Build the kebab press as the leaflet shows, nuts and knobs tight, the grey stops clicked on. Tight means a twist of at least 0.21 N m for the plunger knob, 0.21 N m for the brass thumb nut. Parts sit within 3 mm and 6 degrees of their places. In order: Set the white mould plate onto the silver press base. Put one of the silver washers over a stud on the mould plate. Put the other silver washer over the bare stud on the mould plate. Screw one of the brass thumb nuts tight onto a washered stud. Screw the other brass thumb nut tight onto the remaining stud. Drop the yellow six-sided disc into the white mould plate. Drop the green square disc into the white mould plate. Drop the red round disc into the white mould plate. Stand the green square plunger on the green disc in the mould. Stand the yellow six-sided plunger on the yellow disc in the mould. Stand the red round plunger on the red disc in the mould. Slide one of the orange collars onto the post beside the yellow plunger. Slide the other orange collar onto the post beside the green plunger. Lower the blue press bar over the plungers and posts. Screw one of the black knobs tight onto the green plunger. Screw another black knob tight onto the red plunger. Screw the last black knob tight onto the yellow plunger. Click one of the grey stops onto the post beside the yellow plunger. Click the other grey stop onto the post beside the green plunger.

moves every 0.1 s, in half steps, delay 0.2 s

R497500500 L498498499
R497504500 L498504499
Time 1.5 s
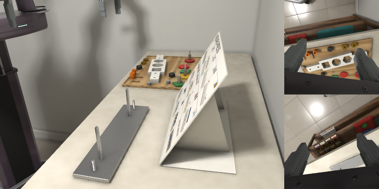C525 R386533454501600500560500580094e338429473 L460545590500600500561500579094e414439571

R497518497e500518500 L497516500e500518500
R497532497e497534500 L496530499e497534500
R497534500e496540502 L497534497e496538499
R497524500e497528500 L498524499e498528499
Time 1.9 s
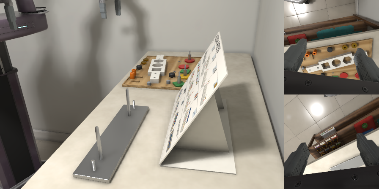C525 R386536454500600500560500580094e338430472 L460548590500600500561500579094e415440571

hold
hold
hold
hold
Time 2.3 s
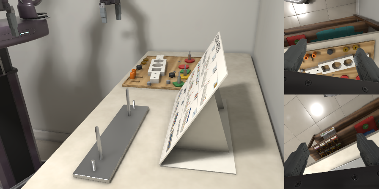C525 R386540454500600500560500580094e338436473 L460553590500600500561500579094e414446571

hold
B502502495
B506507484
B512514470
B518521457
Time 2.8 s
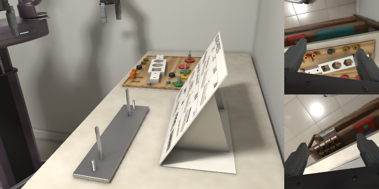C525 R386540454501600500561500579094e338436473 L460552590500600500561500579094e415446571

B523527445
B527531435
B530533428
R500500497 B531534424
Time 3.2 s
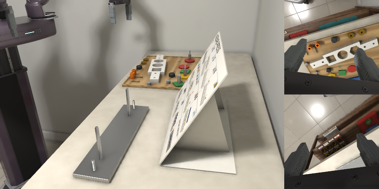C525 R387540451501600500570500572094e342436475 L477552577501600500570500571094e430446563

B532535423
B531534425
B529532431
B525528439
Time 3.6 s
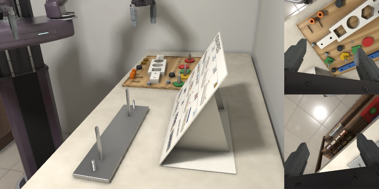C525 R389540444500600499583500555094e350436478 L504553548500600500584500555094e454446545

B521524449
B516518461
B510512475
B504505489
